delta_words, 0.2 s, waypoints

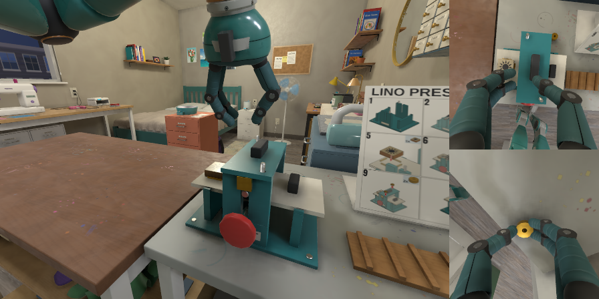R 467 247 38, 1 100 0, 82 0 58, 18, tips 0 -19 145, 12 15 146, -12 17 147. L 32 49 328, 16 91 39, 93 0 -37, 26, tips 0 22 146, 12 -21 147, -12 -21 147. Base. Head 46 19. Camera 267, 0 32 95, 100 0 0

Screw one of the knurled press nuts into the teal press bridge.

R up 1 cw 1 close 15t500525488i500480491m500477490 L up 1 tipaway 0 close 1t500499500i500500500m500500500 B500500500 E499500
